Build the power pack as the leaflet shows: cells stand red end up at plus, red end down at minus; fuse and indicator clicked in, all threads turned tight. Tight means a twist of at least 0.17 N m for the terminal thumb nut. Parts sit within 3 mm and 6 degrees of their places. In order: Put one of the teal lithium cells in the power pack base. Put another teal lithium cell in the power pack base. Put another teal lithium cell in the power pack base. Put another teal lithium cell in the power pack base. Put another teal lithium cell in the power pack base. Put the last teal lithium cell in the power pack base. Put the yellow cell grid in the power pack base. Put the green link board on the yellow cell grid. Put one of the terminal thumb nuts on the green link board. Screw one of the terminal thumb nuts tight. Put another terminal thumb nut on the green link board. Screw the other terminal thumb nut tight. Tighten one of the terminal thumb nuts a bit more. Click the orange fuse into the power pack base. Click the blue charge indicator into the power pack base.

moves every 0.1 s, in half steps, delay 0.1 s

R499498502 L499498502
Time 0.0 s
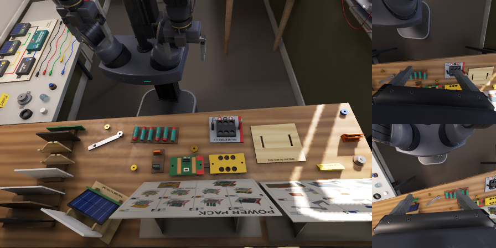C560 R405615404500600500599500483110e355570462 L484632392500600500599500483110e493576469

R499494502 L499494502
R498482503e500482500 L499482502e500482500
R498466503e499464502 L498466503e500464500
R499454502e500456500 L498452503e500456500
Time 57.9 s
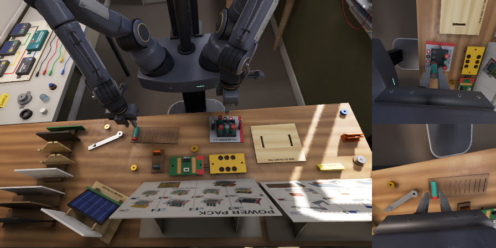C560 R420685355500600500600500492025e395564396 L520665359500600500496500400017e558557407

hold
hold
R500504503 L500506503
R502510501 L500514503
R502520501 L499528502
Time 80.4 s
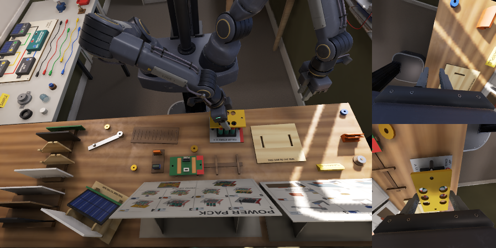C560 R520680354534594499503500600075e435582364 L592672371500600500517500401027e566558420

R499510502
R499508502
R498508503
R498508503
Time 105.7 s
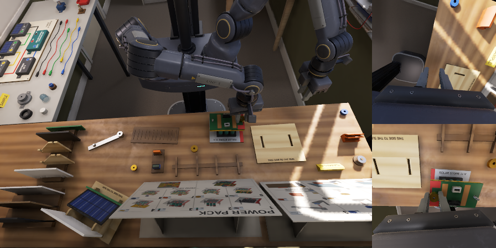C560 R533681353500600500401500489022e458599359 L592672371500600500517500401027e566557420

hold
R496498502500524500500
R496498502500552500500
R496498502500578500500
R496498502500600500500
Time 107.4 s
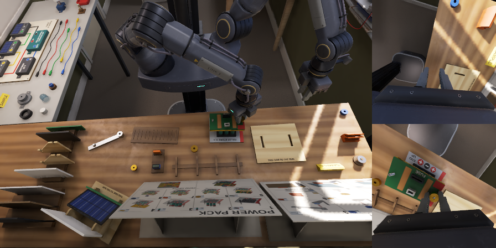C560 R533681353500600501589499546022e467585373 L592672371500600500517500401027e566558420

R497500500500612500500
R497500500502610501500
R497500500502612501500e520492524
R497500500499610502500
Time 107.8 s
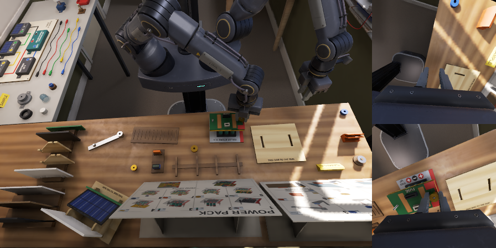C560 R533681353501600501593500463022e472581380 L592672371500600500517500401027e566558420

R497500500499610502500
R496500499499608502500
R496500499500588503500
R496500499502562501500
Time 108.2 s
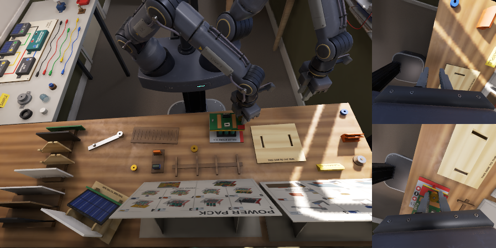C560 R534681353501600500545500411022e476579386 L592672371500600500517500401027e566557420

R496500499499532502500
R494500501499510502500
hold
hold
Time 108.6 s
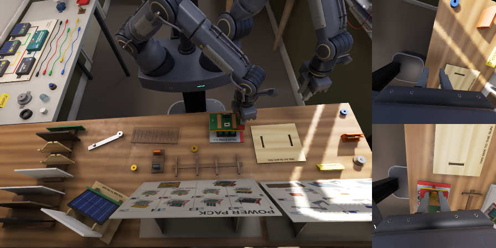C560 R534681353501600500517500401022e478579389 L592672371500600500517500401027e566557420

R499498502500500500500
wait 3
R496498502499474502510
R494500501499448502500
R494500501500422500500
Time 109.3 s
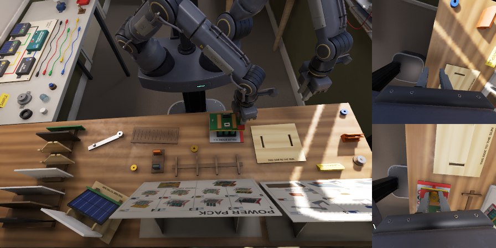C560 R534681353501600500519500402022e478579388 L592672371500600500517500401027e566557420

R494500501500402500500
R496500499499392502500
R499500502500390500500
R499500504500388500500
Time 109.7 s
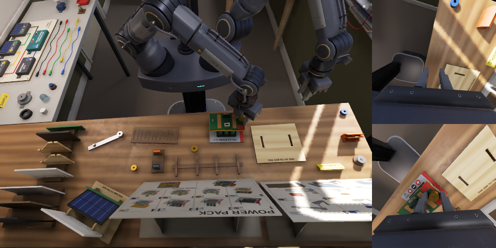C560 R533681353500600500580500440032e474580383 L592672371500600500517500401027e566557420

R498500503500388500500
R496498502500390500500e477518467
R497498500500392500500
R499500502500390500500
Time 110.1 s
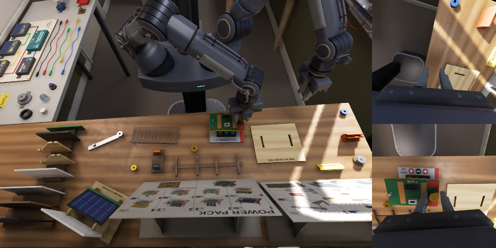C560 R533682353500600500598500519032e470583376 L592672371500600500517500401027e566558420

R499500502501392498500
R498500503501390498500
R498500503500392500500
R498498503498392499500
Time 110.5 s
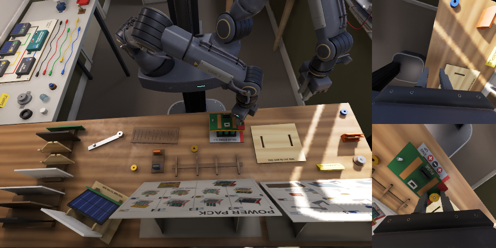C560 R533682353500600501551499586032e466587370 L592672371500600500517500401027e566558420

R499498502498390499500
R497500500500392500500e486526475
R497500500500392500500
R499498502500390500500
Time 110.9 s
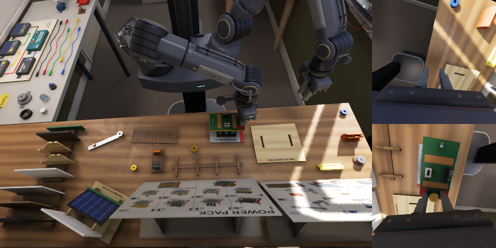C560 R533682353500600500471500596032e462591366 L592672371500600500517500401027e566558420

R498498503500390500500
R498498503500392500500
R498500503498392499500e488524482
R499500502500390497500
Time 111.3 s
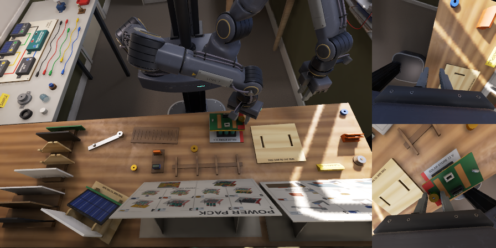C560 R533682353500600500410499543032e460596362 L592672371500600500517500401027e566558420

R497498500501392498500
R497498500500390500500
R499498502500392500500
R499498502500414500500e495522489
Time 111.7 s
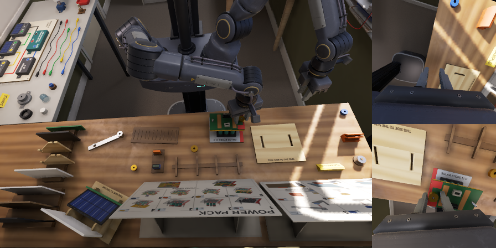C560 R533682353500600501407500462032e458601359 L592672371500600500517500401027e566557420

R498500503498440499483
R498500503498480499500
R499498502500522500500
R499498502500564500500
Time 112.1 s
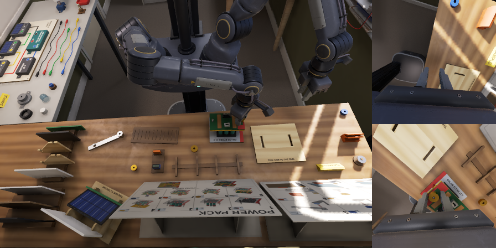C560 R533682353500600500433500426032e457603357 L592672371500600500517500401027e566557420

R498498503500594500500
R497498500500610500500e507482510
R497498500500610500500
R497498500500610500500
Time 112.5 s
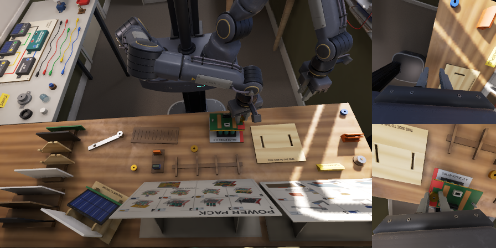C560 R533682353500600501402500480022e458600359 L592672371500600500517500401027e566557420

R497500500499608502490
R497500500499612502500e511482515
R497500500500610500500
R496500502500612500500
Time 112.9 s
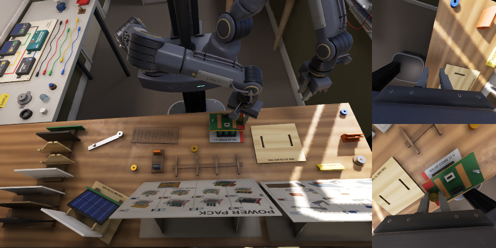C560 R533682353500600500420500559022e460595362 L592672371500600500517500401027e566557420

R496500502502610501500
R496500502502610501500
R496500502500610503500
R496500502500612503500e516486519
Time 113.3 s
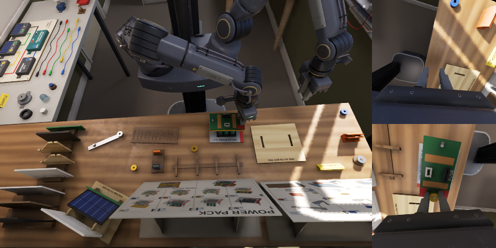C560 R533682353501600500490500600022e463590367 L592672371500600500517500401027e566557420

R496500502502612501500
R496500502502612501500
R496500502502608501500
R496500502502612501500
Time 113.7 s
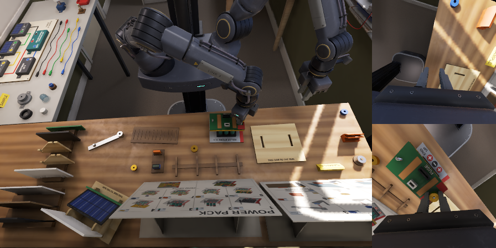C560 R533682353500600500560500580022e467586372 L592672371500600500517500401027e566557420

R496500502500612500500
R496500502499608502500
R496500502502610501500e520492524
R496500502502610501500
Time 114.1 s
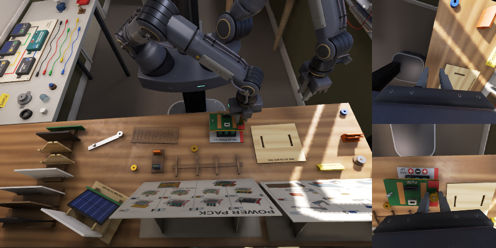C560 R533682353500600500600500497022e471582378 L592672371500600500517500401027e566557420

R496500502500608503500
R498500503499610502500
R498500503499610502500
R498500503500608503500e521498525
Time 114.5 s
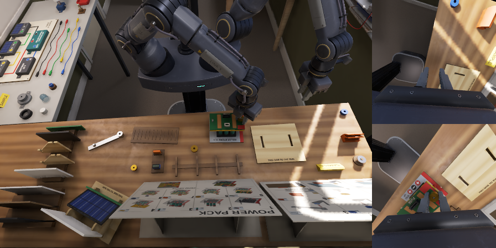C560 R533682353501600500564500423022e475580384 L592672371500600500517500401027e566558420

R496500502500606503500
R496500502500586500500
R497500500500562500500
R497500500500534500500
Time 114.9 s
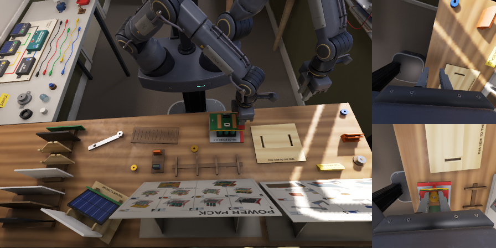C560 R533682353501600500494500400022e480579390 L592672371500600500517500401027e566557420

hold
hold
R497500500500476500510
R497500500500450500500
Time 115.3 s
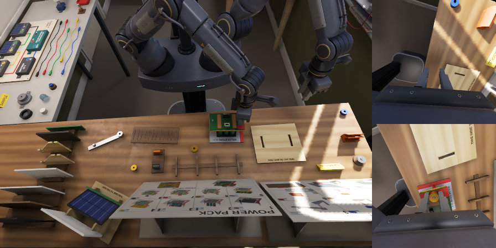C560 R533682353501600500479500402022e481579391 L592672371500600500517500401027e566557420

R497500500500420500500
R499498502500400500500
R499496504500392500500
R498496503500390500500
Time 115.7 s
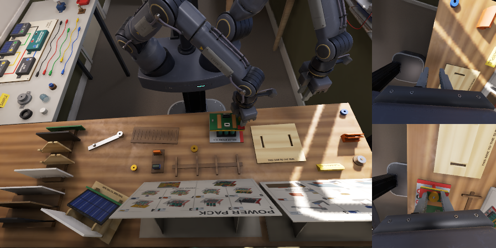C560 R533682353500600500533500406032e478580387 L592672371500600500517500401027e566557420

R499498502500392500500
R499498502500390500500e477514464
R499498502500390500500
R497498500501390498500
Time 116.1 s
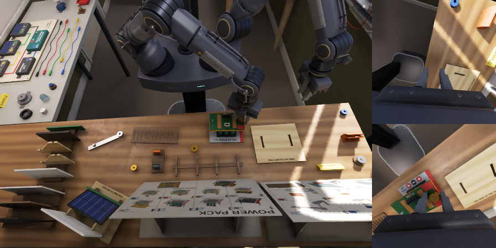C560 R533682353499600500592501461032e473581380 L592672371500600500517500401027e566557420

R499498502501390498500
R498498503500392500500
R498498503500392500500
R498500503500394500500
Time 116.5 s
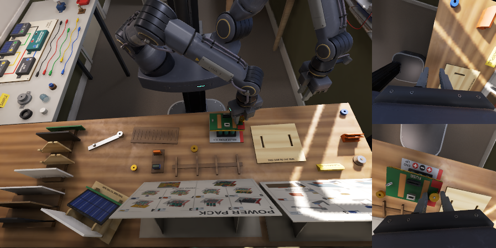C560 R533682353500600500591500543032e468584374 L592672371500600500517500401027e566557420

R499500502500392500500
R499498502501392498500
R497498500501394498500e483524473
R498498503500390500500
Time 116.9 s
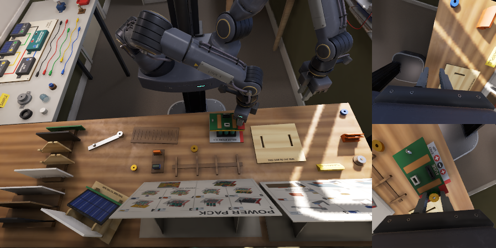C560 R533682353500600501531500595032e465588369 L592672371500600500517500401027e566557420

R498498503498390499500
R499498502498390499500
R497500500500390500500
R499500502500392500500e488528479
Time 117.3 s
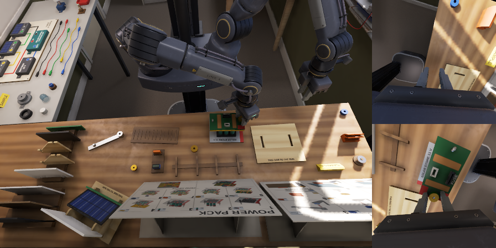C560 R533682353500600500451500587032e462592364 L592672371500600500517500401027e566557420

R499498502500390500500
R498498503500392500500
R498498503501392498500
R499500502501390498500
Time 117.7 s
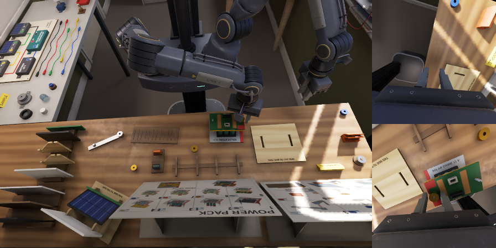C560 R533682353499600500406499533032e460597361 L592672371500600500517500401027e566557420

R497500500500390500500e492528484
R499498502498398499500
R498498503498412499500
R498498503500438500483
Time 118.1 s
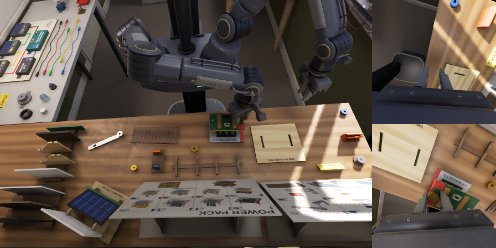C560 R533682353500600500416500445032e458602358 L592672371500600500517500401027e566557420

R499498502500482500500
R497500500500522500500
R498500503500564500500
R498498503500594500500e504486508
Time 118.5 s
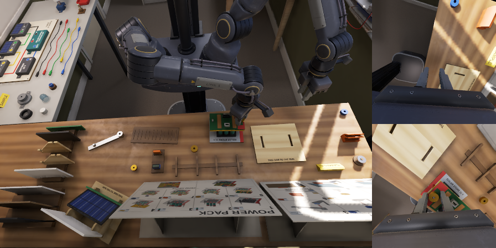C560 R533682353500600500427500431026e458603357 L592672371500600500517500401027e566557420

R497498500500608500500
R497498500500610500500
R497498500500612500500
R497498500499610502490e511484513
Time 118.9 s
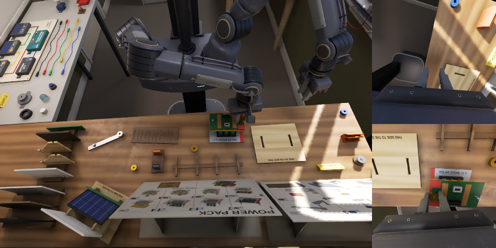C560 R533682353500600501400500490022e459599360 L592672371500600500517500401027e566557420

R497498500499612502500
R496498502499612502500
R496498502499610502500
R496498502500610503500
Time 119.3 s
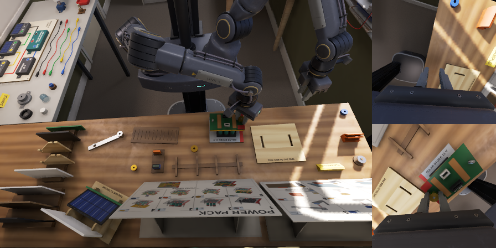C560 R533682353501600500434500575022e461594363 L592672371500600500517500401027e566557420

R496500502502612501500
R496500502502610501500
R496500502502610501500e516486519
R496500502500610503500
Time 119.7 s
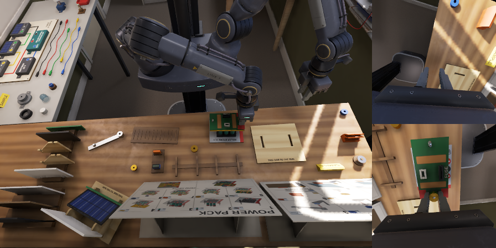C560 R533682353501600500502500600022e464589368 L592672371500600500517500401027e566557420

R496500502500612503500
R496500502500608500500
R496500502500612500500e517486522
R496500502500612500500
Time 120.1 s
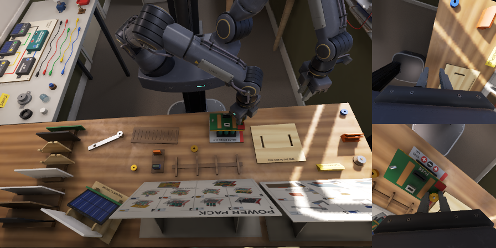C560 R533682353500600500582500558022e468585373 L592672371500600500517500401027e566558420

R496500502500610500500
R498500503502612501500
R498500503502610501500
R498500503499610502500
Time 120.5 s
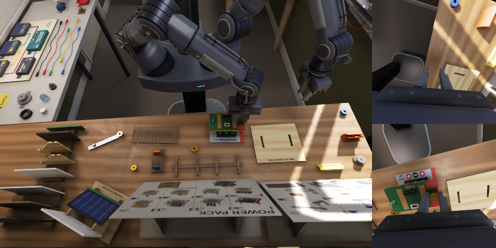C560 R533682353500600500597500477022e472582379 L592672371500600500517500401027e566557420

R498500503499608502500e521494525
R498500503500608503500
R498500503502608501500
R498500503500608500500
